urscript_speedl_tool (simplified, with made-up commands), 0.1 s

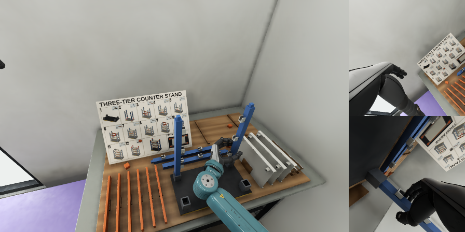R 250 469 384, 95 -1 31, -31 1 95, 38, tips 16 21 124, 22 74 125, 5 74 125. L -314 83 209, 0 100 0, 27 0 -96, 96, tips 15 12 123, 21 -106 124, 4 -106 125. Base. Head -16 38. Camera 1438, 0 61 79, 100 0 0

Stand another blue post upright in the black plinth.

right: speedl(in_tool([0.001, -0.002, -0.011, 0.00, 0.00, 0.00]), a=5)
right: rq_move(152)
right: set_thumb([0.000, 0.000, 0.000])
right: set_index([0.000, 0.000, 0.000])
right: set_middle([-0.005, -0.004, 0.010])
left: speedl(in_tool([0.000, 0.000, 0.000, 0.00, 0.00, 0.00]), a=5)
left: rq_move(0)
left: set_thumb([0.000, 0.000, 0.000])
left: set_index([0.000, 0.000, 0.000])
left: set_middle([0.000, 0.000, 0.000])
set_base([0.000, 0.000, 0.00])
set_head([0.00, 0.00])
